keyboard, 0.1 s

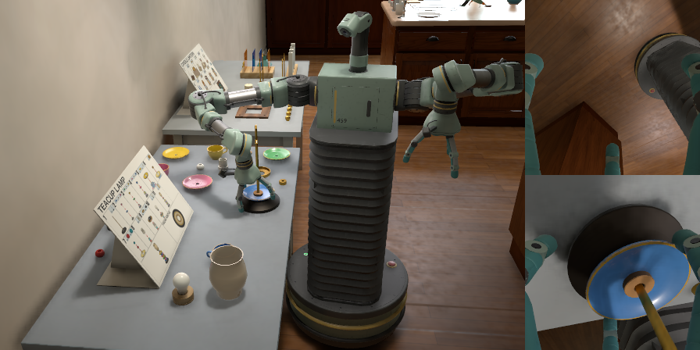R -62 922 1584, 14 97 18, 59 -23 78, 129, tips 0 -70 148, 66 34 147, -65 34 147. L 471 633 1265, 0 100 0, -97 0 24, 142, tips 0 82 147, 71 -41 147, -71 -41 147. Base. Camera 1704, -1 47 89, 100 3 0

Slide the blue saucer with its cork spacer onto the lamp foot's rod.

R> f1 x14 index 1 1 1 middle -1 1 0
